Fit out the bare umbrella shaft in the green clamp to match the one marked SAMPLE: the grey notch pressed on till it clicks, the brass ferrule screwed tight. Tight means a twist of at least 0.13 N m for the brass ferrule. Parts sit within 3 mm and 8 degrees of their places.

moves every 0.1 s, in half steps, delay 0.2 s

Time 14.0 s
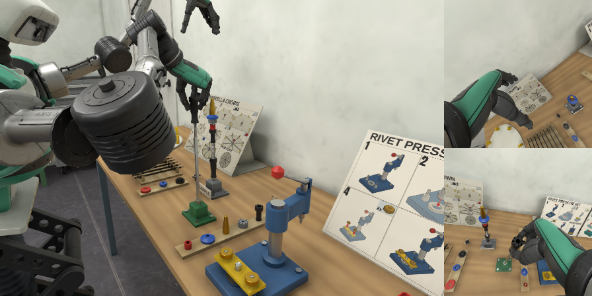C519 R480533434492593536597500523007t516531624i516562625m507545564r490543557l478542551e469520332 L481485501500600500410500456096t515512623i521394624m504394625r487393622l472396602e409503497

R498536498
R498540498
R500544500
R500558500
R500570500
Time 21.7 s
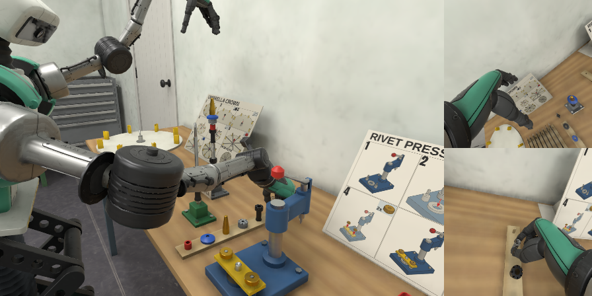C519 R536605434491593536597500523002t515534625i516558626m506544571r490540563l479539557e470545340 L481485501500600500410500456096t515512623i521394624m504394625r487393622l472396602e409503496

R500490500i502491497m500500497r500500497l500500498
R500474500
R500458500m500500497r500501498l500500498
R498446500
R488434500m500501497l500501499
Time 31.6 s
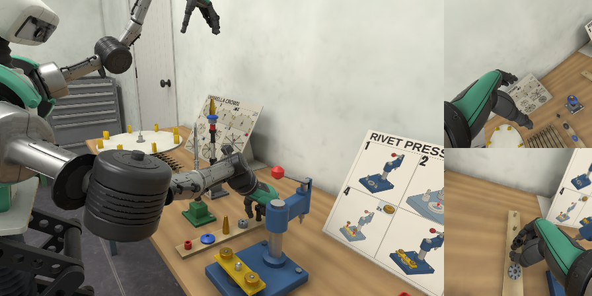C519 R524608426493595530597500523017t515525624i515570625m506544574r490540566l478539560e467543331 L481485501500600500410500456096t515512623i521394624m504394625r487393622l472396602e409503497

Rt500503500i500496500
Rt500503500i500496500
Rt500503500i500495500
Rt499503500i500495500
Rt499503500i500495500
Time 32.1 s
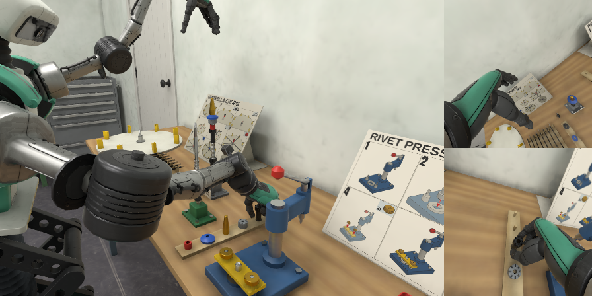C519 R524608426493595530597500523009t516530624i516564625m506544574r490540566l478539560e467543331 L481485501500600500410500456096t515512623i521394624m504394625r487393622l472396602e409503497

Rt499503500
Rt500504500i500500499
Rt501502500i501496499
Rt501506498i501491497m500500497r500500498l501501498
Rt501506498i502490498r500500497
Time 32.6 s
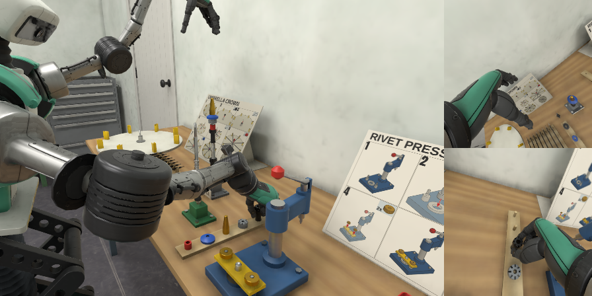C519 R524608426493595530597500523004t515533624i515560626m506544574r490540566l478539560e467543331 L481485501500600500410500456096t515512623i521394624m504394625r487393622l472396602e409503497

Rt500507498m500500497r500500497l501500497
Rm500500497r500500497l501500497
Rt501507498i501491497m500500497r500500497
Rm500500497r500500497l500500498
R500492500m500500497r500500497l500500498
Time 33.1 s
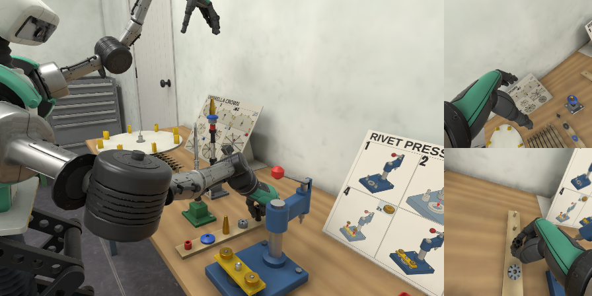C519 R524608426493595530597500523002t515534624i517559626m506544570r490540563l479539556e467543331 L481485501500600500410500456096t515512623i521394624m504394625r487393622l472396602e409503496

R500476500
R500460500m500500497r500501498l500501498
R498450500
R492438501e502472490
R481422505m500501498r500501499l500501499e500466488
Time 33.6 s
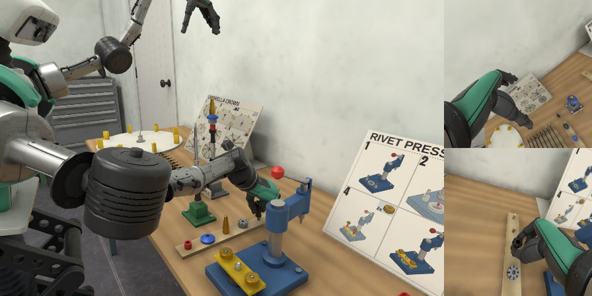C519 R524605426493595530597500523003t515533624i516558626m506544567r490540559l479540554e467541330 L481485501500600500410500456096t515512623i521394624m504394625r487393622l472396602e409503496

R468412507
R456406509
R450406510r499501499
R449408512
R449408512
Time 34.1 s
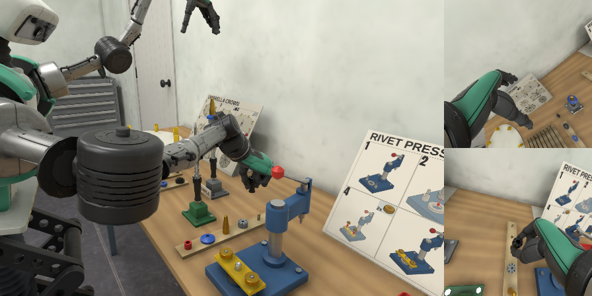C519 R518584427493595530597500523003t515533624i516558626m506545563r490542557l478541552e467534327 L481485501500600500410500456096t515512623i521394624m504394625r487393622l472396602e409503497

R449406512
R449406512
R449406512
R449406512e506458515
R449406512
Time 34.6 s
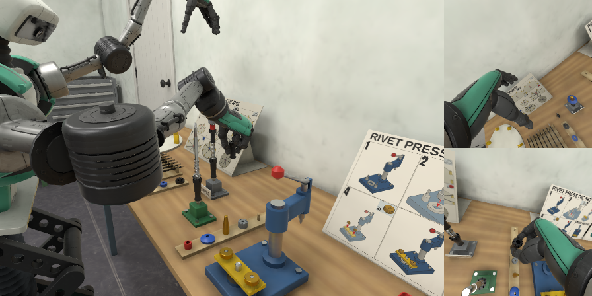C519 R504559430493595530597500523003t515533624i516558626m506545563r489542557l478541552e467526326 L481485501500600500410500456096t515512623i521394624m504394625r487393622l472396602e409503497

R447414512
R445432511
R443456513
R441480513
R452498508t502508498
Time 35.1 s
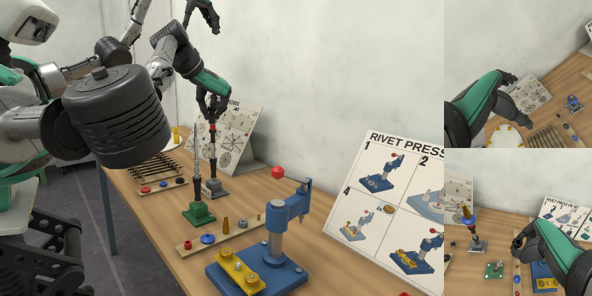C519 R490537433493595530597500523003t515533624i516558626m506545563r489542557l478541552e468517330 L481485501500600500410500456096t515512623i521394624m504394625r487393622l472396602e409503496

R471512505
R489514502
hold
R500500500
hold
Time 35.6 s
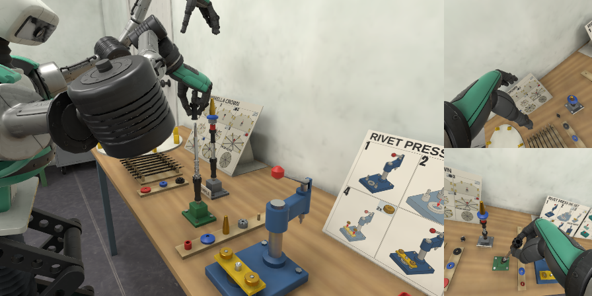C519 R480537434493595530597500523003t516533624i516558626m506545563r489542557l478541552e469516332 L481485501500600500410500456096t515512623i521394624m504394625r487393622l472396602e409503497

hold
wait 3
R500506498
R500512498
R500516498
R500518498
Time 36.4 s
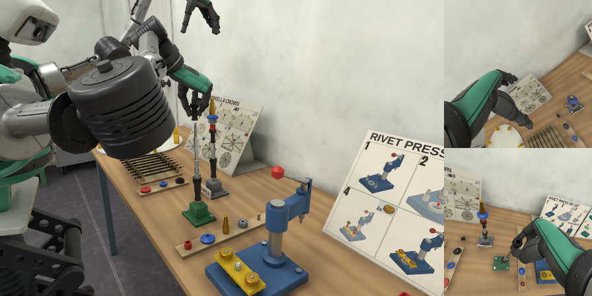C519 R480537434493595530597500523003t516533624i516558626m506545563r489542557l478541552e469516332 L481485501500600500410500456096t515512623i521394624m504394625r487393622l472396602e409503497

R500526498
R498534500
R498538500
R498540500i501493498
R500546500
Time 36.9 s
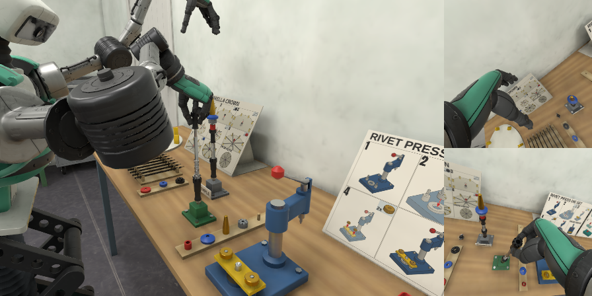C519 R481543434493595530597500523003t516533624i516558626m506545563r489542557l478541552e469519331 L481485501500600500410500456096t515512623i521394624m504394625r487393622l472396602e409503497

R500556500
R498562500
R498562500
R498548500
R498530500
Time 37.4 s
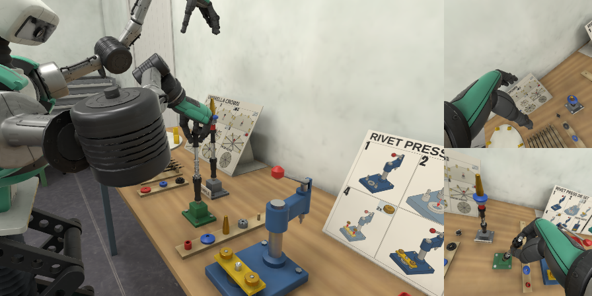C519 R481555434493595530597500523003t516534624i516559626m506545563r489542557l478541552e469524329 L481485501500600500410500456096t515512623i521394624m504394625r487393622l472396602e409503497

R498512500
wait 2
R500500500t501505498i501494498
Rt500502499i500498499
Rt500499500i500501500
Rt500499500i500501500
